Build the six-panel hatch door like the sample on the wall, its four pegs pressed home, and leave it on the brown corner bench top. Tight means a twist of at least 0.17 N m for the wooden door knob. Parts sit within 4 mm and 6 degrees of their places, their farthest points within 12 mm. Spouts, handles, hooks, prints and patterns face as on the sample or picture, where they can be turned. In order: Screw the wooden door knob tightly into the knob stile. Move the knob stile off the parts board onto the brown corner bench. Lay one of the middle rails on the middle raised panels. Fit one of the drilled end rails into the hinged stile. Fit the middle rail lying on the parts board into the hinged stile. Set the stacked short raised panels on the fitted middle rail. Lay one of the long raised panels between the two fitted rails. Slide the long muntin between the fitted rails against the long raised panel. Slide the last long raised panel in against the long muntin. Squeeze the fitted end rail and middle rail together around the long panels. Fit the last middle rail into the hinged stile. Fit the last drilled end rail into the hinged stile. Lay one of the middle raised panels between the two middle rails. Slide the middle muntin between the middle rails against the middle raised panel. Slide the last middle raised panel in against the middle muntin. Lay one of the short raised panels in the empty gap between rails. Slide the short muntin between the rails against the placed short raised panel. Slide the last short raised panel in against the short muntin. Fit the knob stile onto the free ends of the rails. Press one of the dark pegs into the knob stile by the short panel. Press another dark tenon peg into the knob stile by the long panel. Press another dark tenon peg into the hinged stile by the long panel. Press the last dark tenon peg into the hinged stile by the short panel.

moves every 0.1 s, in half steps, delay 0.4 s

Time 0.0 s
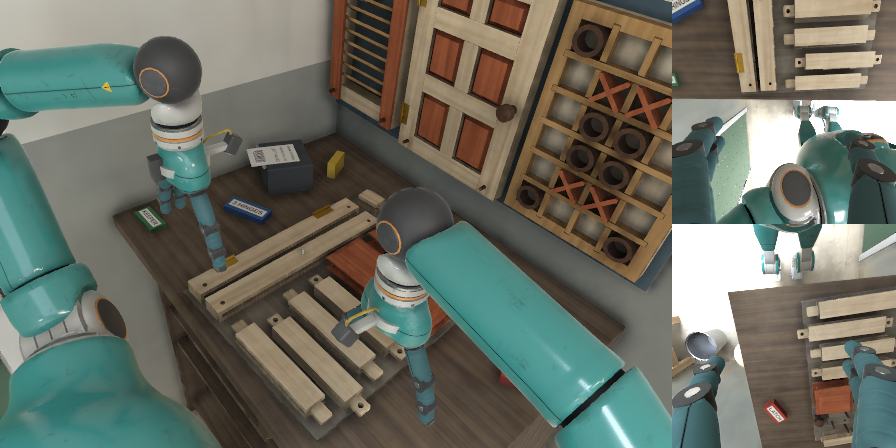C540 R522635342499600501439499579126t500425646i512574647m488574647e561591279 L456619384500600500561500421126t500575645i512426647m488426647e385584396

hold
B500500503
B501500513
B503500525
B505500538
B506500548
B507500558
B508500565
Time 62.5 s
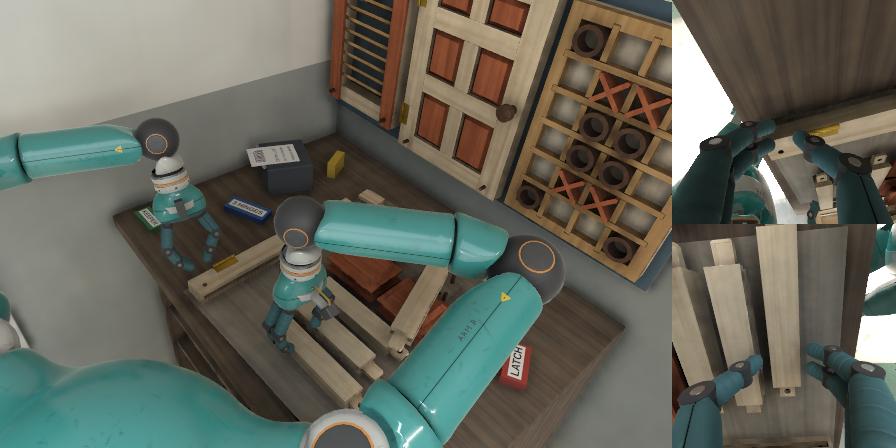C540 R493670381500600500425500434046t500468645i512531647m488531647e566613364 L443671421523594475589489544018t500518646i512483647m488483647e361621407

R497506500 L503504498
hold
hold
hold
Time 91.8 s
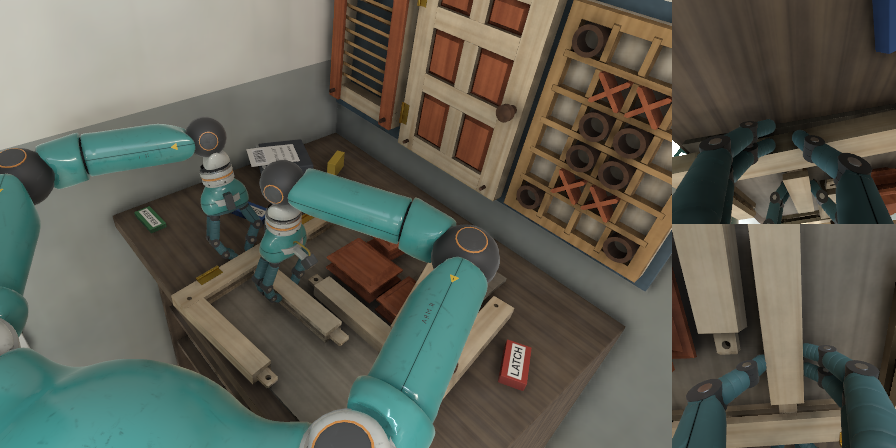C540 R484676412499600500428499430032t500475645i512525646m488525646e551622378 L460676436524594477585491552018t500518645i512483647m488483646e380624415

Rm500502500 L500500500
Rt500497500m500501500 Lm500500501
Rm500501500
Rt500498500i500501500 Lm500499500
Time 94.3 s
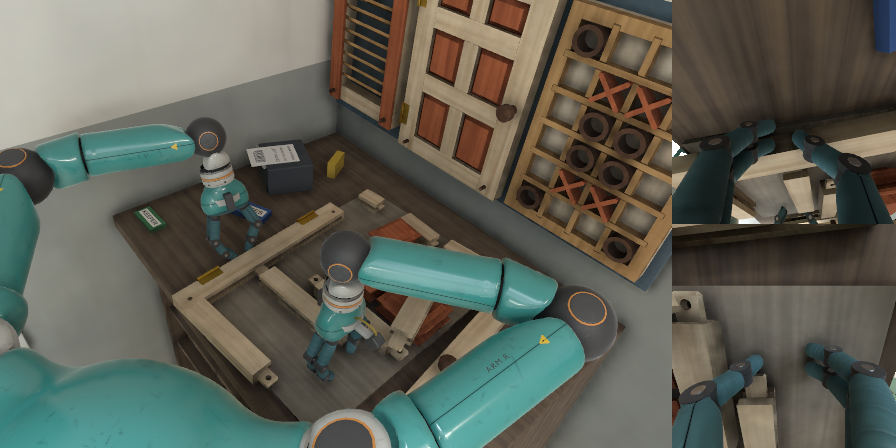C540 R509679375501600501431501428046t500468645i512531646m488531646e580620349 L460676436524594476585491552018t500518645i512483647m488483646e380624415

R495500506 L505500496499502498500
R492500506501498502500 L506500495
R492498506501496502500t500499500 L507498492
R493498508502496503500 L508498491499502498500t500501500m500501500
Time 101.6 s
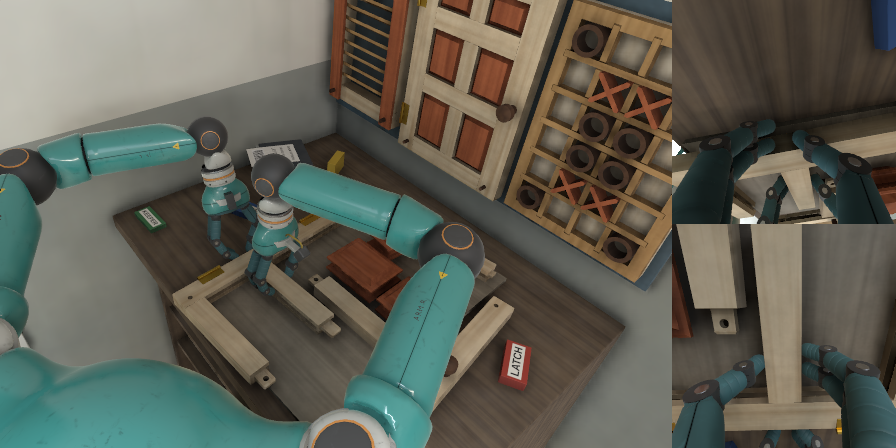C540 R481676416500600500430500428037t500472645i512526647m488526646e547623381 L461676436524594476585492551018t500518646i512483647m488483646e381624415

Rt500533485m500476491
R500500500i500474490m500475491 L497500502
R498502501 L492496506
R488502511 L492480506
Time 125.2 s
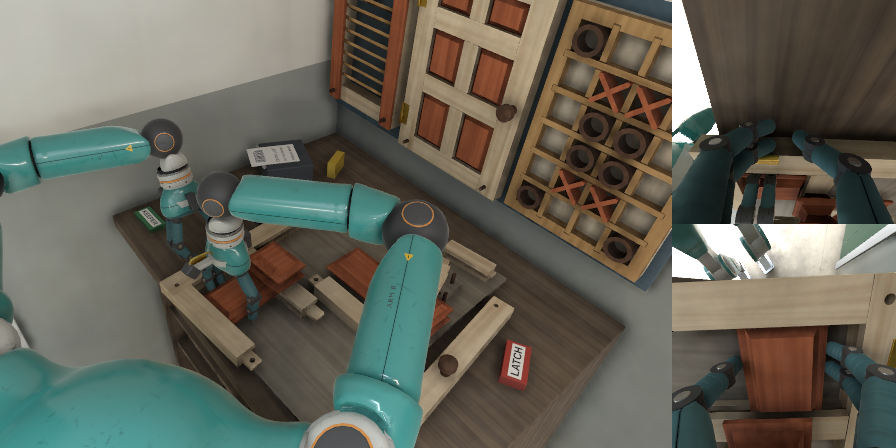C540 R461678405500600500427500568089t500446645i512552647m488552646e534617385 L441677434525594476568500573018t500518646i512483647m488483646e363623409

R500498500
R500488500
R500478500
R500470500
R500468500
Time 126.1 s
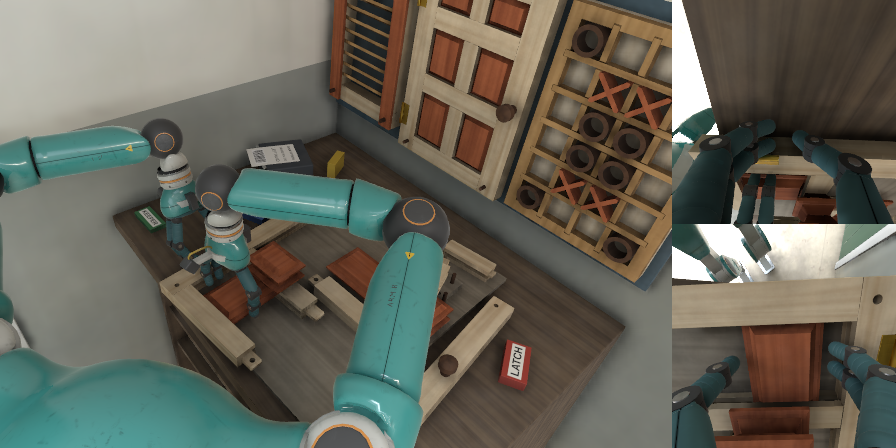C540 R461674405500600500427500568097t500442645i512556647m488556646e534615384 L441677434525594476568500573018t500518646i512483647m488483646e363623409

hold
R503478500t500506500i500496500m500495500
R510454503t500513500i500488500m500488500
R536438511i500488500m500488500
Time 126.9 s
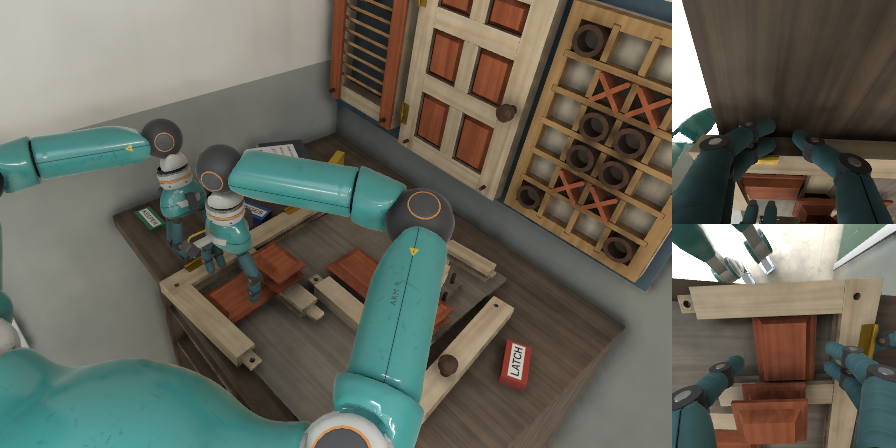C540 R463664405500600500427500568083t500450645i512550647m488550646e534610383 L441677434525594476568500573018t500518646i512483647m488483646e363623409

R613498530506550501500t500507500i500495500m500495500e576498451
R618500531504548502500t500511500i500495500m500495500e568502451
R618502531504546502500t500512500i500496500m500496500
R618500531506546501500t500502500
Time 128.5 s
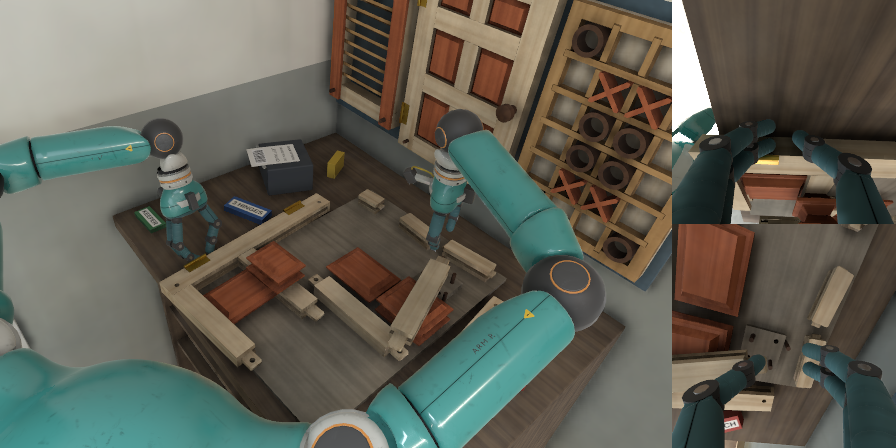C540 R560656432509599512549485586040t500471646i512528647m488528646e574612353 L441677434525594476568500573018t500518646i512483647m488483646e363624409

R516540505
R503522500
hold
hold
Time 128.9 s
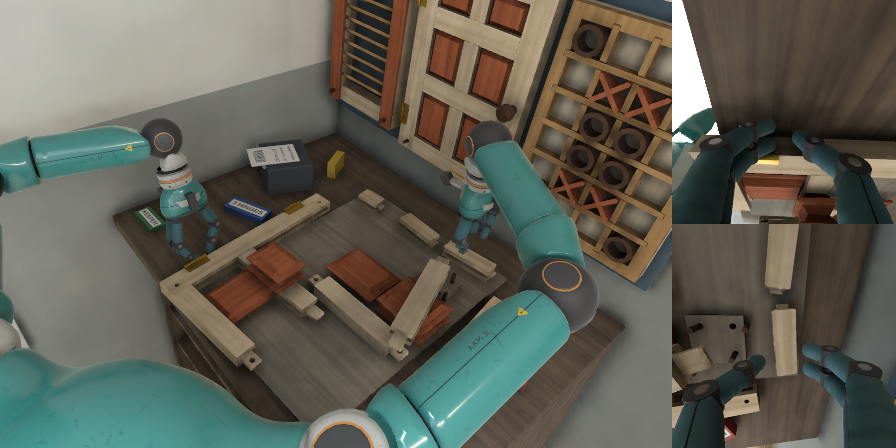C540 R576664436513599511566483573040t500471646i512528647m488528646e574615355 L441677434525594476568500573018t500518646i512483647m488483646e363623409

hold
hold
R501512504
R502524506500498500500
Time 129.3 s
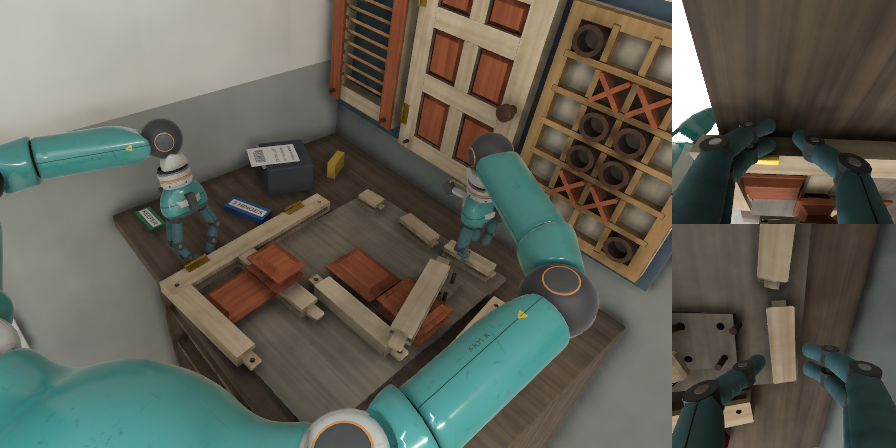C540 R577668437513598512565482574040t500471646i512528647m488528646e575617355 L441677434525594476568500573018t500518646i512483647m488483646e363623409

R502530506
R500528503
R500524500
R500522500
R500514500
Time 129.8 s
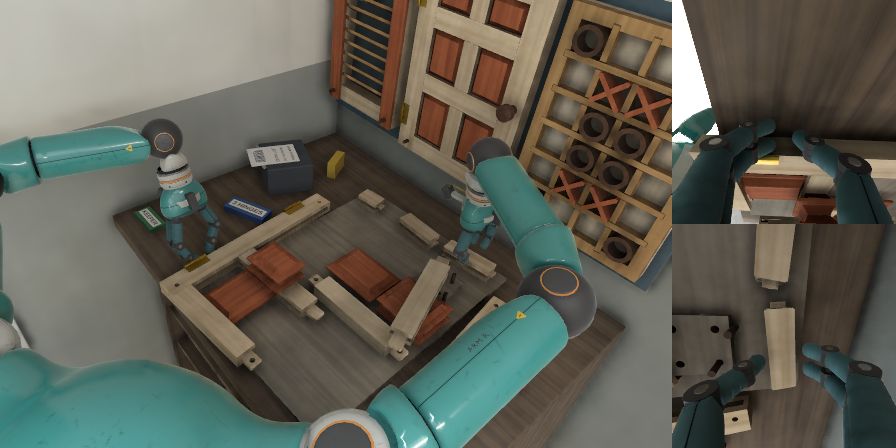C540 R578672437513598512565482574040t500471646i512528647m488528646e575618356 L441677434525594476568500573018t500518646i512483647m488483646e363623409

hold
hold
hold
Rt500505500i500495500m500495500
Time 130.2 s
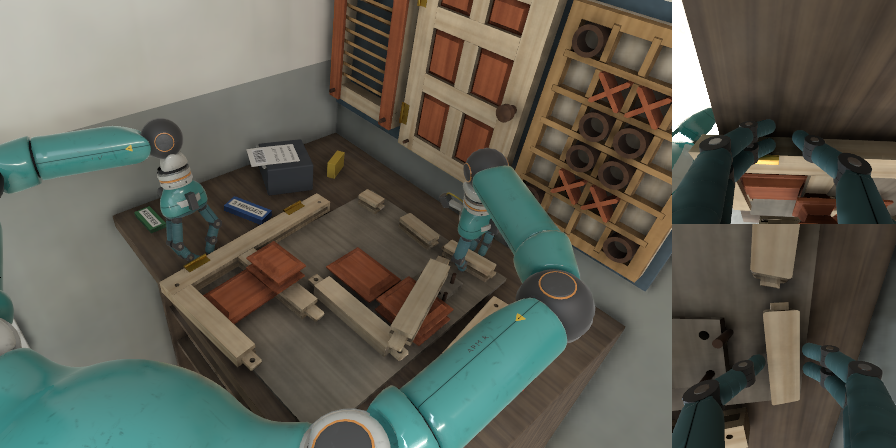C540 R578677438513598512565483574040t500471646i512528647m488528646e575620356 L441677434525594476568500573018t500518646i512483647m488483646e363623409

hold
Rt500505500i500495500
Rt500505500i500495500m500495500
Rt500505500i500495500m500496500
Rt500501500i500499500m500500501
Rt500510497i500493498m500494498
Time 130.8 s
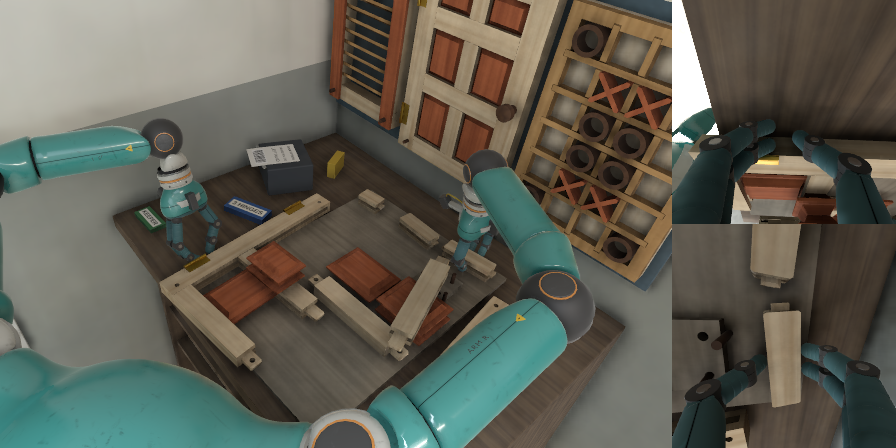C540 R578677438513598512565482574034t500474646i512525647m488526646e576621356 L441677434525594476568500573018t500518646i512483647m488483646e363623409

Rt500519492i500485495m500486495
Rt500526488i500480492m500480492
Rm500481493
Rt500525489i500479492m500480493
hold
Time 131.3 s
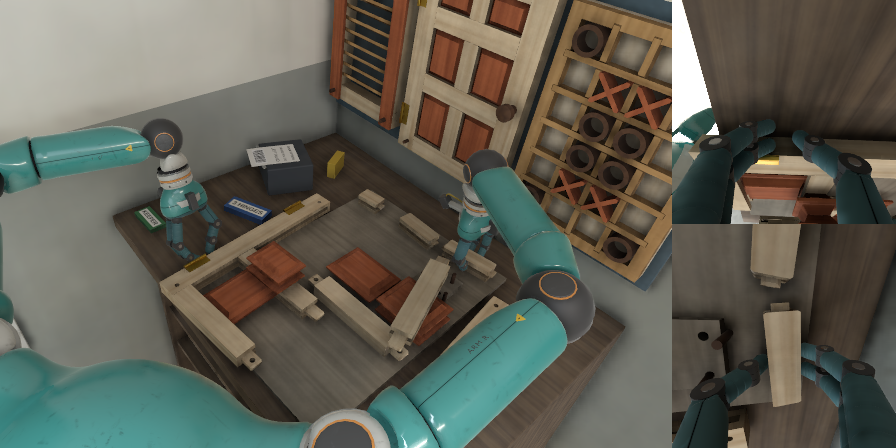C540 R578677438513598512565482574030t500476646i512523647m488523647e575621356 L441677434525594476568500573018t500518646i512483647m488483646e363623409

R500488500
R499466498
R491438494
R480414487
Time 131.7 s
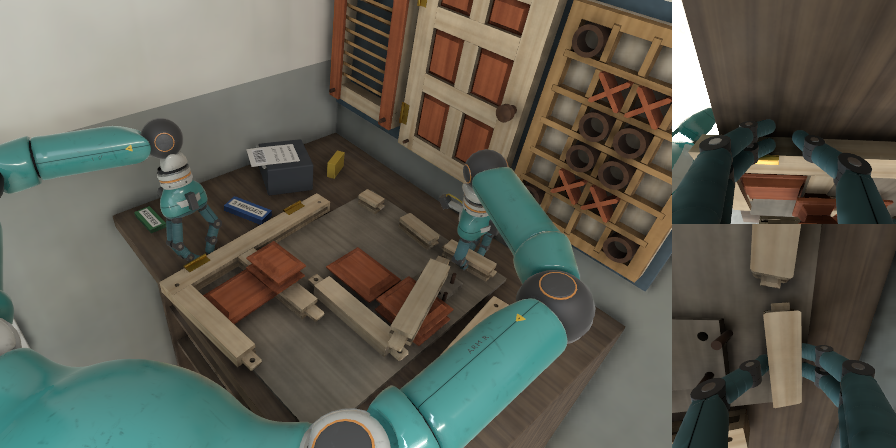C540 R578677438513598512565482574026t500479645i512522646m488522646e576621356 L441677434525594476568500573018t500518646i512483647m488483646e363623409

R465412476500492500500e498460484
R448432464500478500500e506460471
R432456453499462498500e514476465
R422478446499450498500e518488461
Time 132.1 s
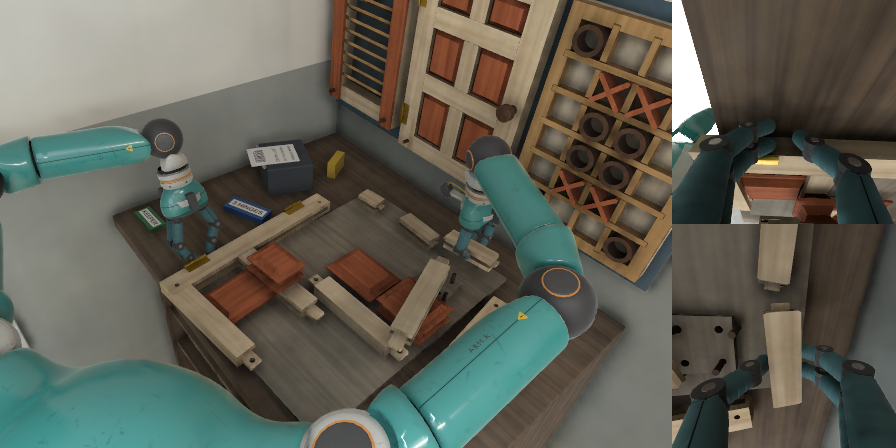C540 R576668437513598512565482574026t500479645i512522646m488522646e575618355 L441677434525594476568500573018t500518646i512483647m488483646e363623409

R411490442500444500500
R402498436500444503500
R398502431498446501500
R398502431498446501500
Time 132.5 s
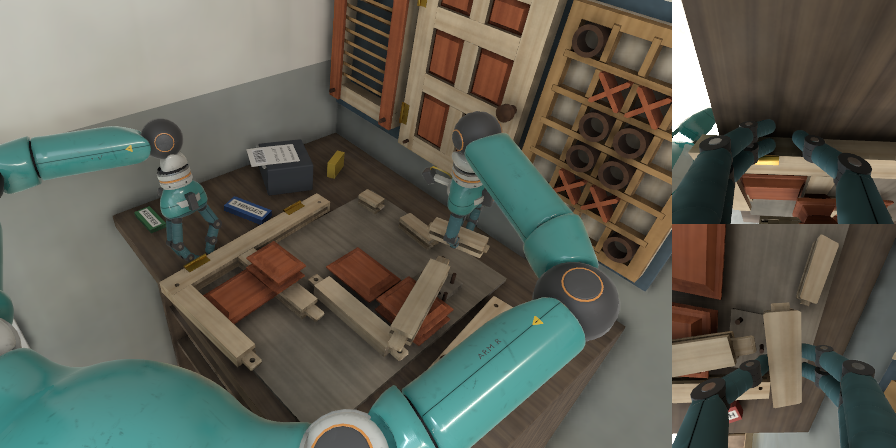C540 R563654428511598515547482586026t500479645i512522646m488522646e576611350 L441677434525594476568500573018t500518646i512483647m488483646e363623409

R397500432498446501500
R398500434498448501500
R398500434497448502500e490484507
R397500432497446502500
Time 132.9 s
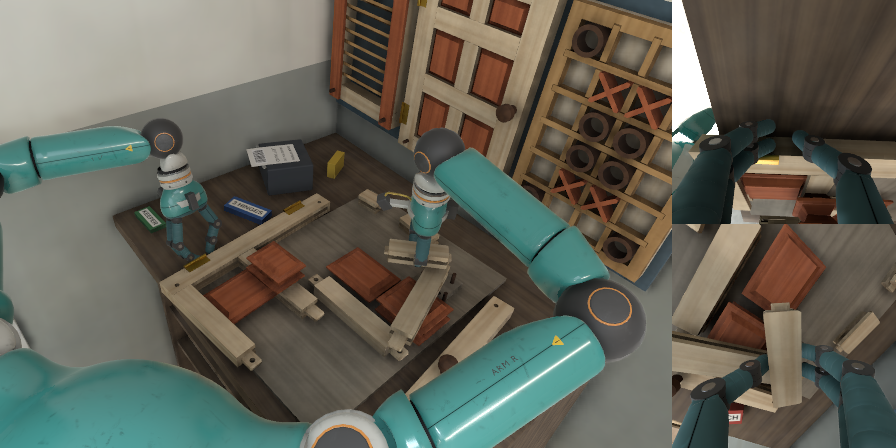C540 R542654414505598518508481598026t500479645i512522646m488522646e580610342 L441677434525594476568500573018t500518646i512483647m488483646e363623409

R399504436498444501500
R408508441498442501500
R418520447498446501500
R428540454498458501500
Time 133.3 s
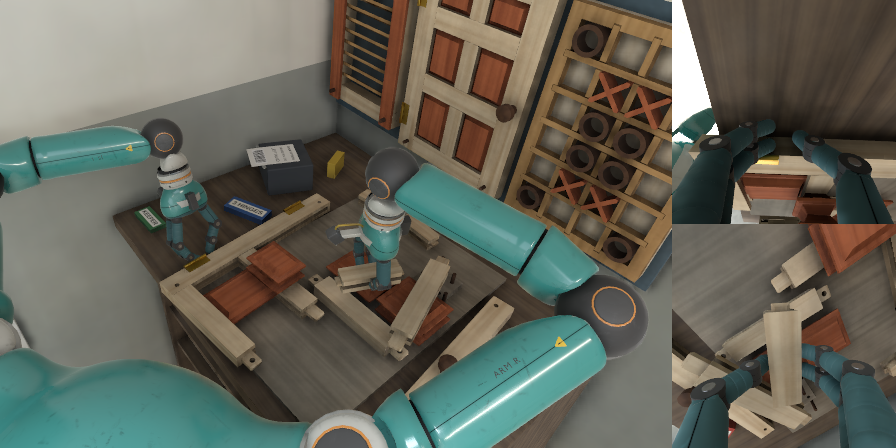C540 R519653399497598518469482593026t500479645i512522646m488522646e579608342 L441676434525594476568500573018t500518646i512483647m488483646e363623409

R442562463498474501500
R459584476e486524538
R476584485500498503500e490526527
R492566493
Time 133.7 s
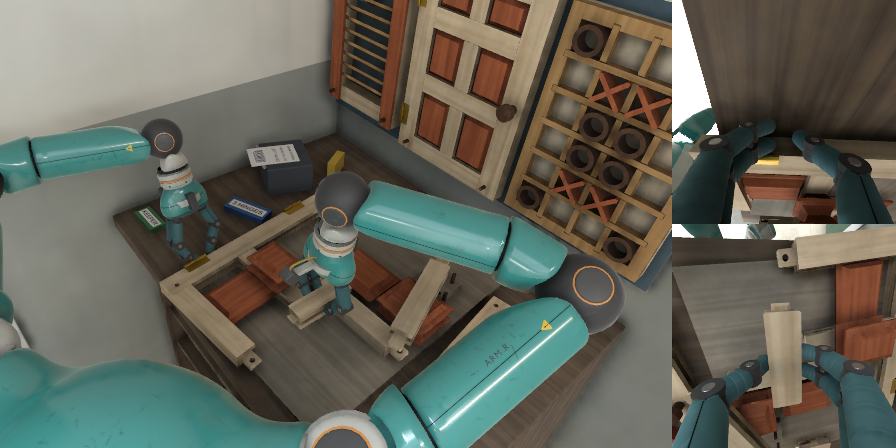C540 R499657386491598515434482573026t500479645i512522646m488522646e575606348 L441677434525594476568500573018t500518646i512483647m488483646e363623409

R499540498
R500520500500500500500
hold
hold
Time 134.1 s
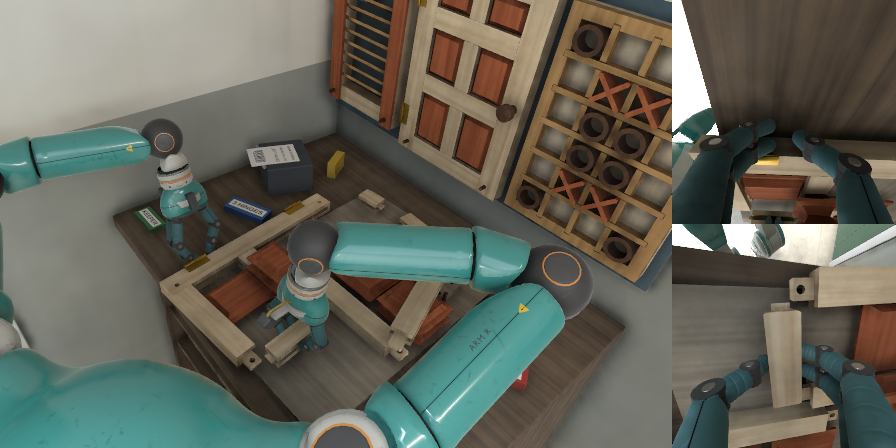C540 R492674381489598514428482567026t500479645i512522646m488522646e571610357 L441677434525594476568500573018t500518646i512483647m488483646e363623409

hold
hold
hold
hold
hold
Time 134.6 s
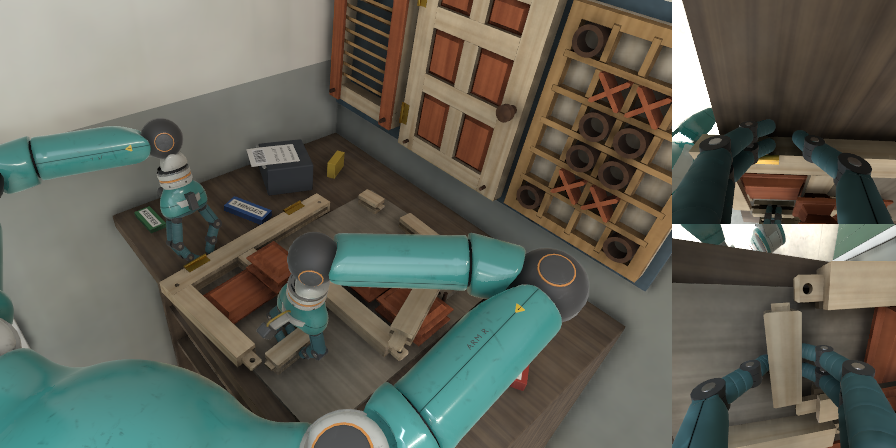C540 R491677381488598514428482567026t500479645i512522646m488522646e571613358 L441677434525594476568500573018t500518646i512483647m488483646e363623409

R498502504
R495502506500502500500t500523490
R493502508
R494502509
R493502510
R492502509
R492502509
R493502510
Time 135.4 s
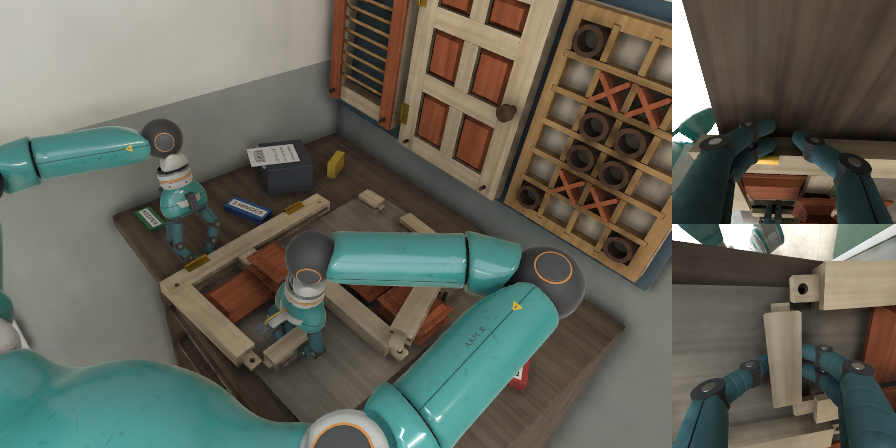C540 R491677381489598514429482568026t500479645i512522646m488522646e570613359 L441677434525594476568500573018t500518646i512483647m488483646e363623409

R491502512 Lm500499500
R491502512
R493502510
R492502509
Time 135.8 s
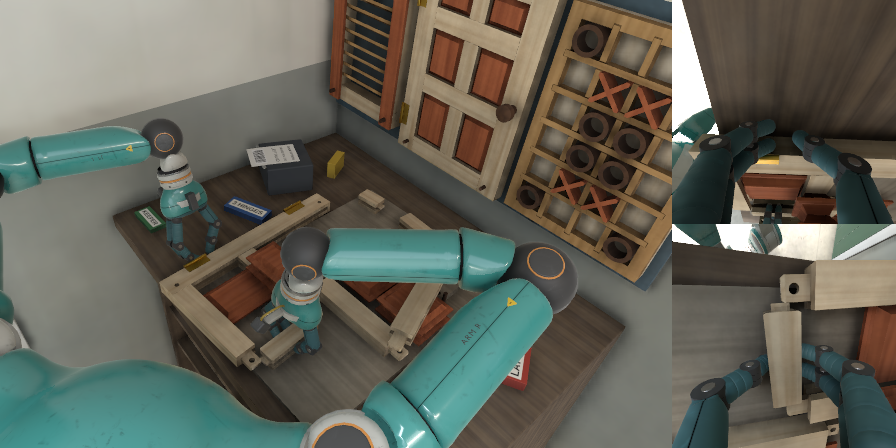C540 R489677383489598514429482568026t500479645i512522646m488522646e569613361 L441677434525594476568500573018t500518646i512483647m488483646e363623409

R490502510
R491502512
R491502512
R494502509
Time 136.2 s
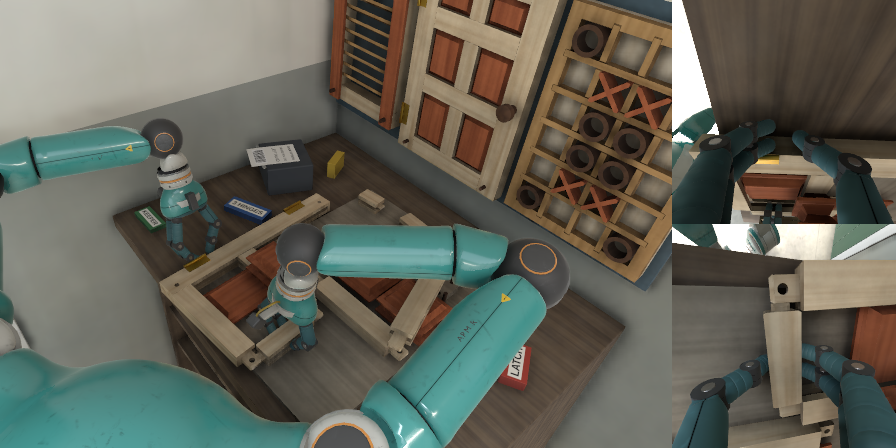C540 R487677385489598514429482568026t500479645i512522646m488522646e567613363 L441677434525594476568500573018t500518646i512483647m488483646e363623409

hold
Lm500500501
hold
hold
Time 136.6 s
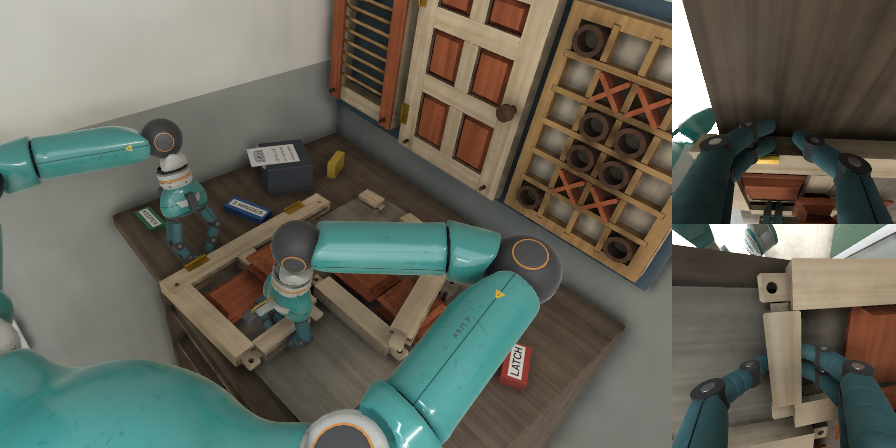C540 R485677387489598514429482568026t500479645i512521646m488522646e565614365 L441677434525594476568500573018t500518646i512483647m488483646e363623409

R488502514
R476502525 Lm500499500
R470502530
R467502532
R466502535
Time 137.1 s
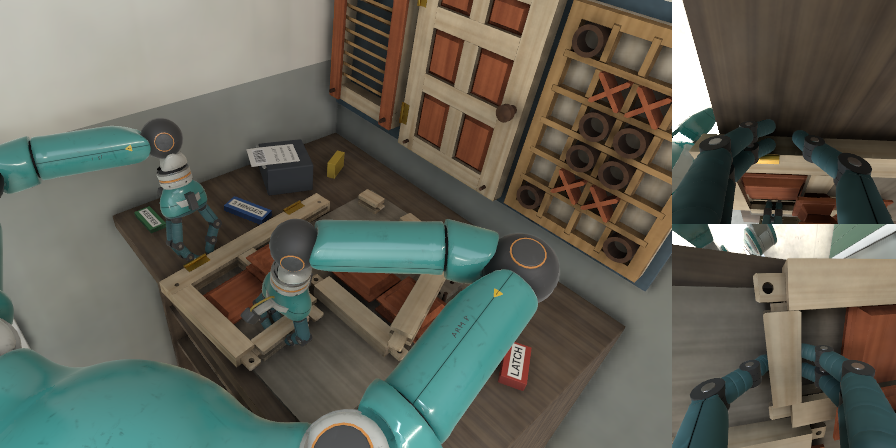C540 R485677387489598514429482568026t500479645i512521646m488522646e565614365 L441676434525594476568500573018t500518646i512483647m488483647e363623409

R468502534e467494522
R470502530e470496520
R475502526
R486502515
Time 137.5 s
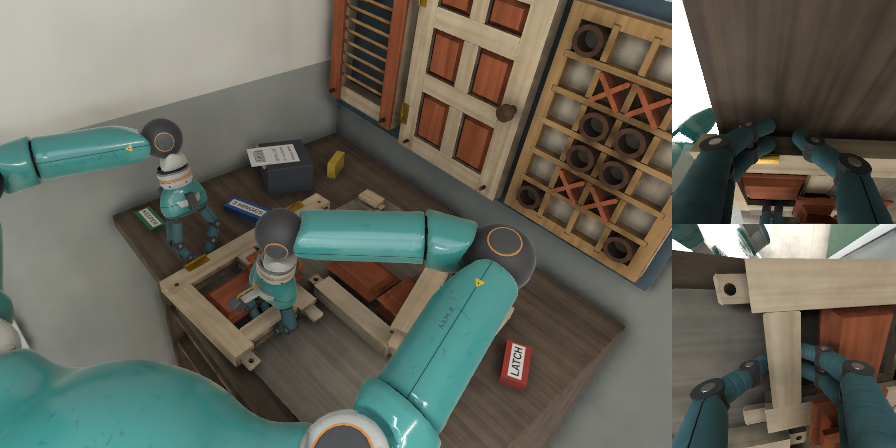C540 R478677393489598513429483568026t500478645i512521646m488521646e559614371 L441677434525594476568500573018t500518646i512483647m488483647e363623409

R495502506
hold
hold
Rt500512496i500489497m500490497
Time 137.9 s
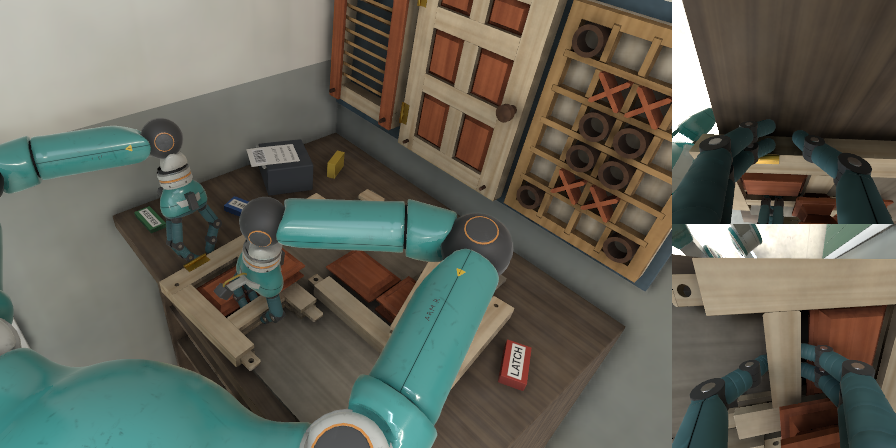C540 R473677398489598513429483568026t500478645i512521646m488521646e553614375 L441677434525594476568500573018t500518646i512483647m488483647e363623409

R500500503t500499500i500499500m500499500
R500498503t500499500i500501500m500501500
R500496503t500498500i500503500m500503500 Lm500499500
R501478502t500498500i500504500m500504500
R501454502t500493500i500509500m500508500
R509430506t500483500i500516500m500516500
R521418512500504500500t500474499i500523500m500523500
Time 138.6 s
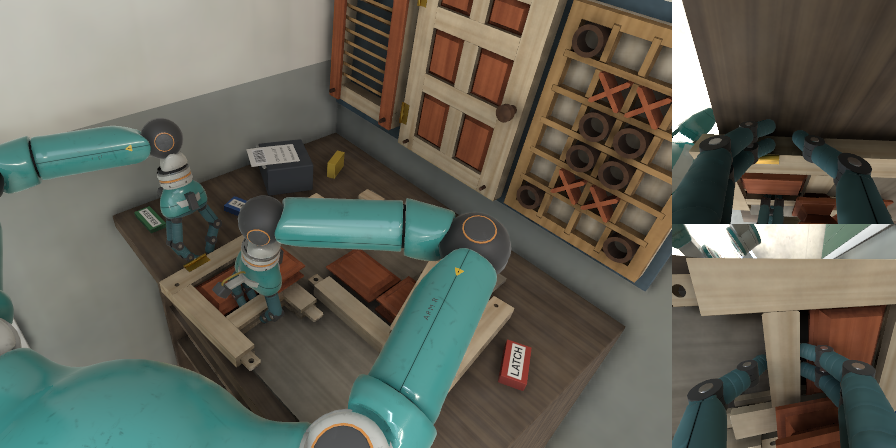C540 R473677399489598514429482568030t500475645i512522646m488522646e552614375 L441677434525594476568500573018t500518646i512483647m488483647e363623409

R530432517499522498500t500473500i500526500m500527500
R536458521495542496500t500482500e504468482
R542478526495554496500
R547490530495560496500
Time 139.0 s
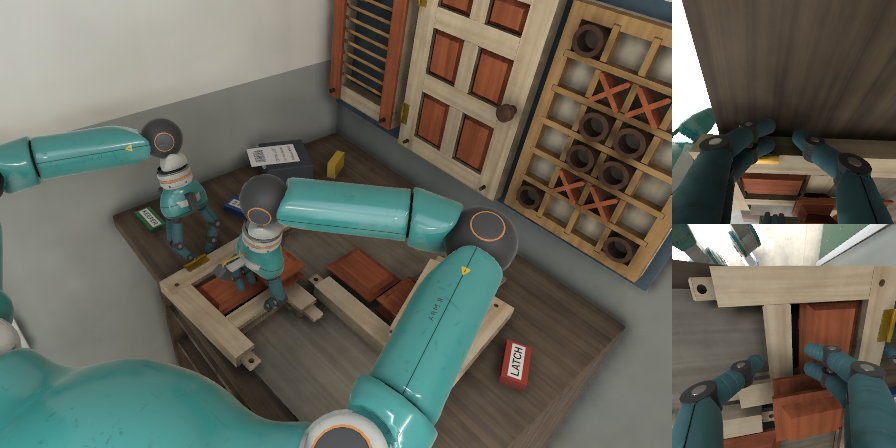C540 R474665400488598514429482568051t500465645i512533647m488533646e553610373 L441677434525594476568500573018t500518646i512483647m488483647e363623409

R554498532493562498500i500502500
R558498537494564499500 Lm500501500
R560500537494564499500
R560500537494562499500
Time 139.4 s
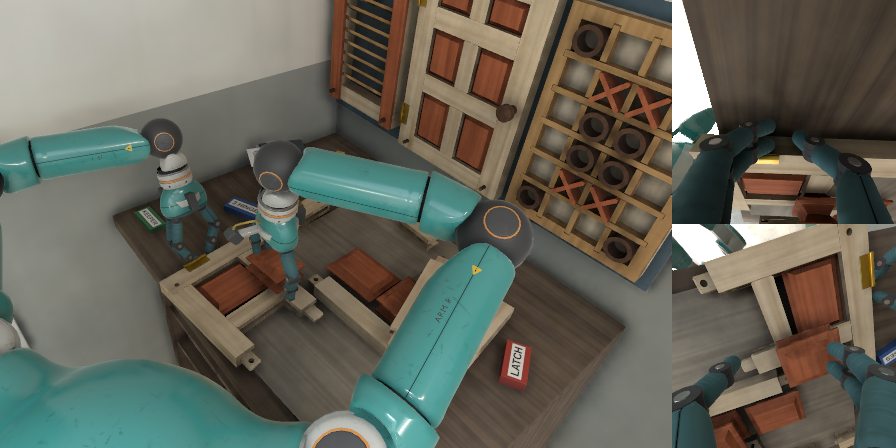C540 R483657405495599514455486588095t500443646i512555647m488556647e555604369 L441677434525594476568500573018t500518646i512483647m488483647e363623409

R560500537494562499500e510498490
R560500537494562502500e510498490
R556500535495562504500e510502493
R554502532495562504500e505500496
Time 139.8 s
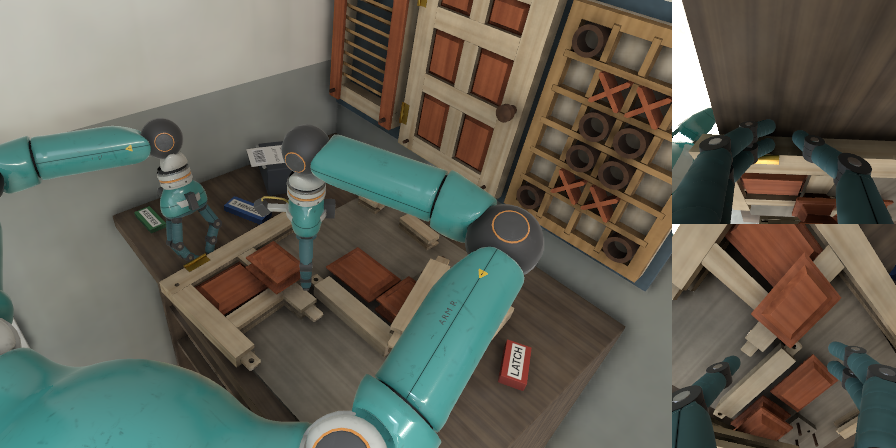C540 R496657413501600509502491600096t500443646i512556647m488556646e558604367 L441677434525594476568500573018t500518646i512483647m488483647e363623409

R545506526495560504500e504504499
R534510522497556502500e504506499
R533534520498538501500
R536554521498518501500
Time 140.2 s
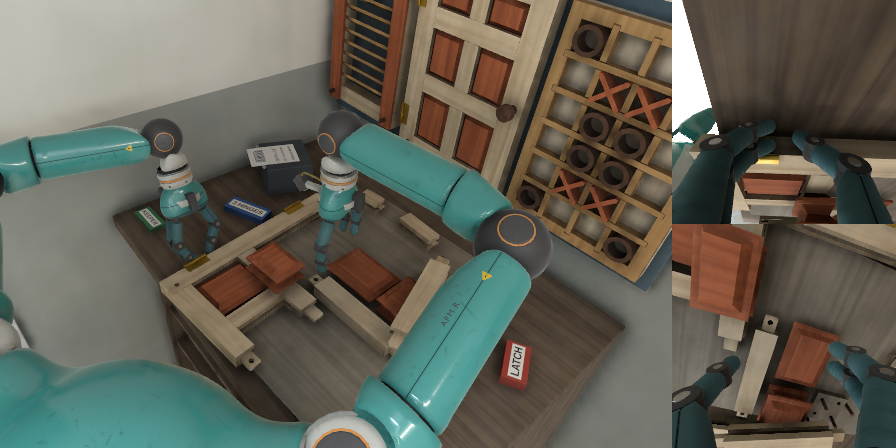C540 R509657421502600503548496588096t500443646i512556647m488556646e560604366 L441677434525594476568500573018t500518646i512483647m488483647e363623409

R526552515 Lm500499500
R510538507
R501520502
hold
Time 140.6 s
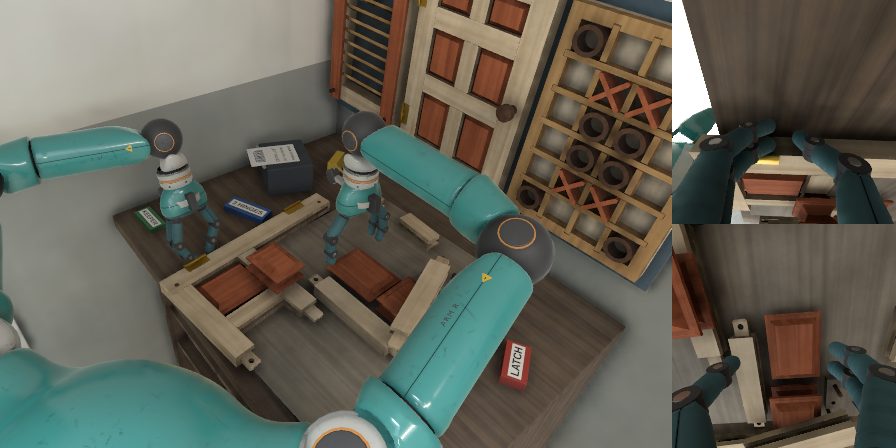C540 R517662426500600500575500566097t500443646i512556647m488556646e561606365 L441677434525594476568500573018t500518646i512483647m488483647e363623409

hold
R500500500
hold
hold
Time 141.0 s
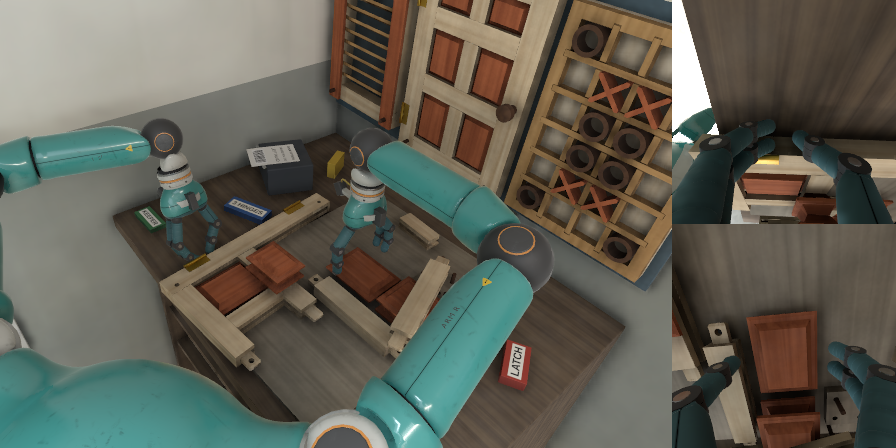C540 R520669427500600499576500565097t500443646i512556647m488556646e563610366 L441677434525594476568500573018t500518646i512483647m488483647e363623409

R506510501500494500500
R508522501500490500500
R507526502
R503526500
R499528498
R498526497 Lm500501500
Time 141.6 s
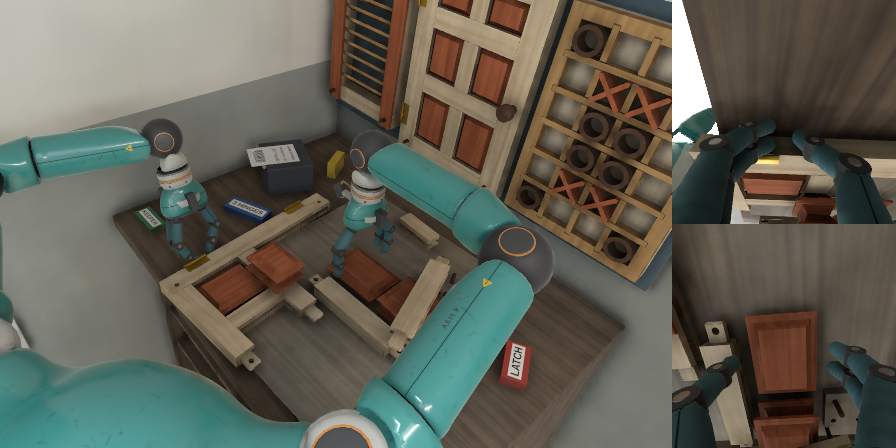C540 R520671428500600500574500567097t500443646i512556647m488556646e563611366 L441677434525594476568500573018t500518646i512483647m488483647e363623409

R499516498
hold
hold
Rt500505500i500496500m500495500
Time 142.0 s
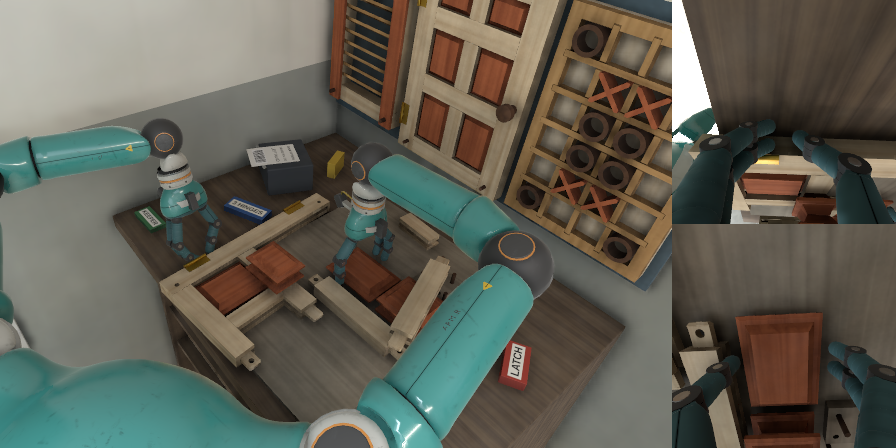C540 R521677428500600500573500569097t500443646i512556647m488556646e564614366 L441677434525594476568500573018t500518646i512483647m488483647e363623409

Rt500506500
Ri500495500m500494500
Rt500498500i500495500m500495500
Ri500495500
Rt500502500i500497500
Rt500510501i500494501m500493501
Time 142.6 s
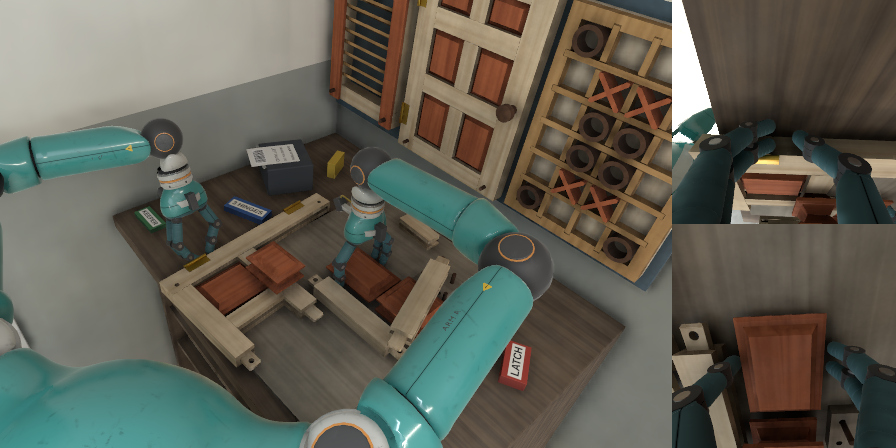C540 R521678427500600500573500568091t500446646i512554647m488553646e564615367 L441677434525594476568500573018t500518646i512483647m488483647e363623409

Rt500515500i500492500m500490500
Ri500491500
Rt500515500i500488500m500487500
R500496500 Lm500499500
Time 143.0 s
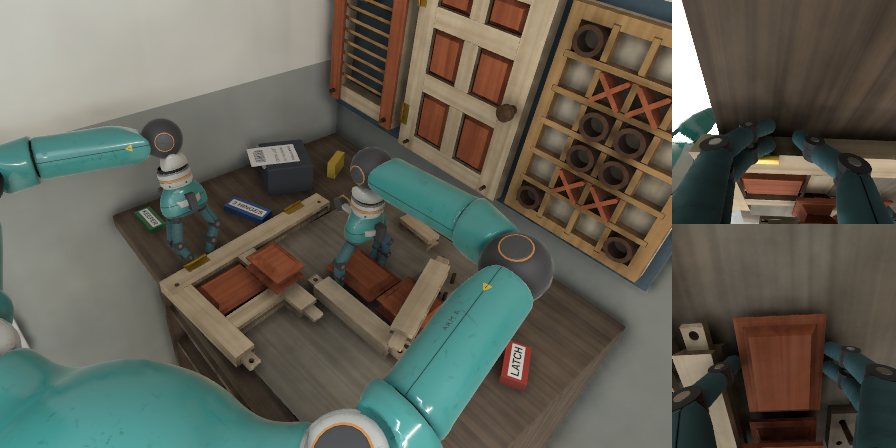C540 R521678427500600500573500568088t500444646i512550647m488550646e564615367 L441677434525594476568500573018t500518646i512483647m488483647e363623409

R499478498
R497458492500498500500e498476491
R488442474500492500500e501466484
R479440456500482500500
R478458451500462500500t500514500i500490500m500489500
